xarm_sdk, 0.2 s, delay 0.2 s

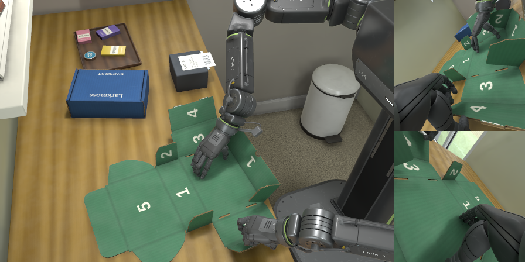R 554 -53 13, 3 1 -100, 91 42 3, 81, tips 13 -10 103, 17 88 105, 3 90 105, -11 90 102, -24 88 86. L 554 212 56, 9 -10 -99, -69 71 -13, 29, tips 11 -11 91, 13 -67 91, 5 -37 62, -8 -34 55, -18 -33 50. Base. Camera 858 608 958, -24 -63 -74, -94 34 1
right.set_servo_cartesian([554.1, -52.6, 12.9, 178.1, 0.3, 114.6])
right.set_gripper_position(850)
right.move_thumb(12.6, -10.1, 102.6)
right.move_index(17.5, 88.1, 104.6)
right.move_middle(2.8, 89.7, 105.4)
right.move_ring(-10.6, 90.3, 102.3)
right.move_little(-23.7, 87.8, 85.8)
left.set_servo_cartesian([554.5, 212.3, 55.7, -172.4, -0.1, -136.0])
left.set_gripper_position(302)
left.move_thumb(10.8, -10.8, 90.5)
left.move_index(13.2, -67.3, 91.1)
left.move_middle(5.1, -36.6, 62.1)
left.move_ring(-8.2, -33.5, 55.3)
left.move_little(-17.6, -33.1, 50.0)
base.move(0.0, 0.0, 0.0)

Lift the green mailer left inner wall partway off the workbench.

right.set_servo_cartesian([554.3, -53.3, 1.0, 179.5, -0.1, 114.7])
right.move_thumb(16.6, -7.2, 102.5)
right.move_index(17.5, 89.5, 104.5)
right.move_middle(4.9, 90.3, 106.5)
right.move_ring(-10.7, 89.7, 101.8)
right.move_little(-23.9, 88.3, 85.2)
left.set_servo_cartesian([554.4, 228.9, 44.5, -172.3, -0.4, -135.7])
left.set_gripper_position(273)
left.move_thumb(20.3, -13.0, 88.7)
left.move_index(12.9, -67.6, 91.4)
left.move_middle(5.1, -36.7, 62.4)
left.move_ring(-8.3, -33.4, 55.2)
left.move_little(-17.4, -33.1, 50.0)
base.move(-0.1, -0.2, -0.1)
